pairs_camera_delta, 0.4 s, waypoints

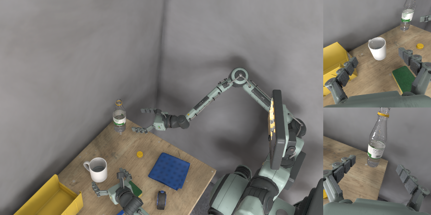R -123 60 1670, -92 -3 40, 31 -70 65, 116. L -230 294 1412, -51 -27 81, 84 -37 40, 116. Camera 1402, 7 -66 -75

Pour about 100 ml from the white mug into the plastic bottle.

R: position x=+10 y=+0 z=-3 rotation rx=-0.2 ry=+0.9 rz=+0.4 | L: position x=+6 y=-3 z=-14 rotation rx=-0.1 ry=+0.2 rz=-0.1
